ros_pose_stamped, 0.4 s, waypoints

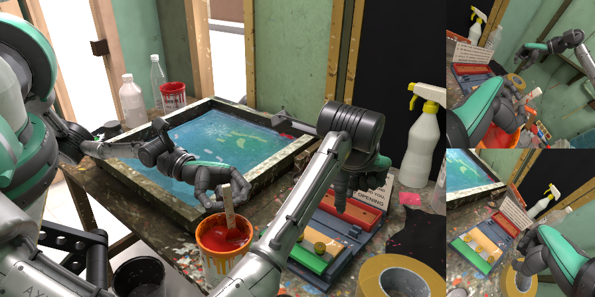R 599 -164 196, -1 1 -100, 78 62 0, 18, tips 15 23 124, 15 70 126, 6 43 74, -10 40 66, -22 39 59. L 408 -97 179, -2 -95 -31, -100 3 -4, 4, tips 17 -33 107, 18 -60 108, 7 -45 62, -10 -43 56, -22 -42 51. Base. Camera 277 -567 597, 22 83 -51, 95 -30 -7
right_pose: {position: {x: 0.5992, y: -0.1642, z: 0.1962}, orientation: {x: -0.435, y: -0.900, z: -0.002, w: 0.004}}
right_gripper: {position: 0.0183}
right_thumb: {thumb_x: 0.0152, thumb_y: 0.0233, thumb_z: 0.1243}
right_index: {index_x: 0.0153, index_y: 0.0701, index_z: 0.1257}
right_middle: {middle_x: 0.0061, middle_y: 0.0431, middle_z: 0.0736}
right_ring: {ring_x: -0.0098, ring_y: 0.0403, ring_z: 0.0659}
right_little: {little_x: -0.0215, little_y: 0.0389, little_z: 0.0594}
left_pose: {position: {x: 0.4077, y: -0.0966, z: 0.1785}, orientation: {x: 0.552, y: -0.590, z: 0.422, w: 0.411}}
left_gripper: {position: 0.0042}
left_thumb: {thumb_x: 0.0168, thumb_y: -0.0333, thumb_z: 0.1068}
left_index: {index_x: 0.0180, index_y: -0.0598, index_z: 0.1084}
left_middle: {middle_x: 0.0067, middle_y: -0.0452, middle_z: 0.0623}
left_ring: {ring_x: -0.0101, ring_y: -0.0433, ring_z: 0.0558}
left_little: {little_x: -0.0217, little_y: -0.0417, little_z: 0.0510}
base: {forward: 0.0000, left: 0.0000, turn_left: 0.000}

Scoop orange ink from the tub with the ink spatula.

right_pose: {position: {x: 0.5991, y: -0.1644, z: 0.1961}, orientation: {x: -0.435, y: -0.900, z: -0.002, w: 0.004}}
right_thumb: {thumb_x: 0.0150, thumb_y: 0.0234, thumb_z: 0.1243}
right_index: {index_x: 0.0152, index_y: 0.0698, index_z: 0.1257}
right_middle: {middle_x: 0.0058, middle_y: 0.0434, middle_z: 0.0740}
right_ring: {ring_x: -0.0099, ring_y: 0.0402, ring_z: 0.0658}
right_little: {little_x: -0.0210, little_y: 0.0389, little_z: 0.0591}
left_pose: {position: {x: 0.3815, y: -0.1116, z: 0.1778}, orientation: {x: 0.552, y: -0.590, z: 0.421, w: 0.411}}
left_gripper: {position: 0.0000}
left_thumb: {thumb_x: 0.0183, thumb_y: -0.0462, thumb_z: 0.0999}
left_index: {index_x: 0.0200, index_y: -0.0476, index_z: 0.1012}
left_middle: {middle_x: 0.0067, middle_y: -0.0444, middle_z: 0.0630}
left_ring: {ring_x: -0.0102, ring_y: -0.0435, ring_z: 0.0555}
left_little: {little_x: -0.0219, little_y: -0.0416, little_z: 0.0514}
base: {forward: -0.0001, left: 0.0001, turn_left: 0.000}
